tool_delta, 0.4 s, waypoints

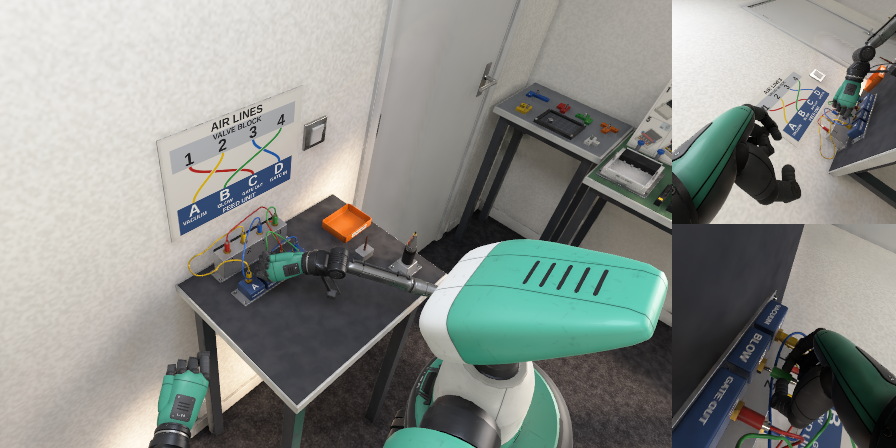R -83 1007 924, -61 33 72, -75 6 -66, 2, tips 19 34 106, 19 57 108, 7 45 61, -10 44 55, -22 42 51. L -174 895 516, -21 57 79, -28 74 -61, 22, tips 17 -21 107, 17 -73 107, 6 -44 74, -10 -41 66, -21 -39 60. Base. Camera 1076, 8 68 73, 99 -11 0

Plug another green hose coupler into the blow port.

R512499503500500500498t501514493i503484489m500500501r499500500l501500500 L500499500501499499499t500500500i500500500m499500500r500500500l500500500 B500500500
